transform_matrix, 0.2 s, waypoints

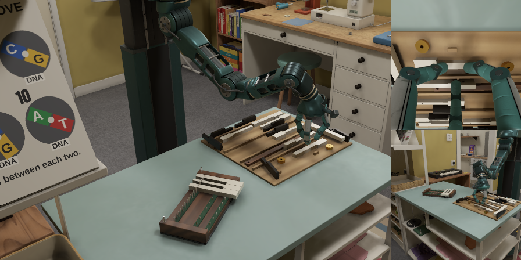R 639 122 67, -1 -1 -100, -53 -85 1, 32, tips 0 -24 152, 21 12 152, -21 12 152. Base. Camera 1479 -984 836, -71 53 -47, 62 78 -6
matrix: 0.848 -0.530 -0.006 0.639 -0.530 -0.848 -0.011 0.122 0.001 0.013 -1.000 0.067; gripper: 0.032; thumb: 0.000 -0.024 0.152; index: 0.021 0.012 0.152; middle: -0.021 0.012 0.152
base: 0.000 0.000 0.000

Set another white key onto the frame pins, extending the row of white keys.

matrix: 0.847 -0.531 -0.001 0.639 -0.531 -0.847 -0.008 0.123 0.003 0.007 -1.000 0.056
